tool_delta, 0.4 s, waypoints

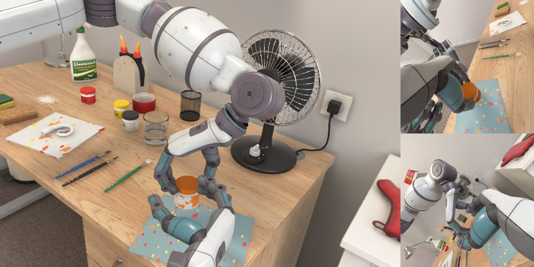R -1 416 499, -53 0 85, 85 -1 53, 80, tips 21 8 153, 30 108 154, 6 108 154. L 8 469 600, -1 100 1, 100 1 5, 46, tips 20 -22 153, 30 -89 155, 6 -87 154. Camera 594, 4 50 87, 100 -8 0

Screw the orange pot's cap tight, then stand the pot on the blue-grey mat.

R496491501499500499500t500500500i500500500m500500500 L493509558499500489485t506462490i499524493m500511496
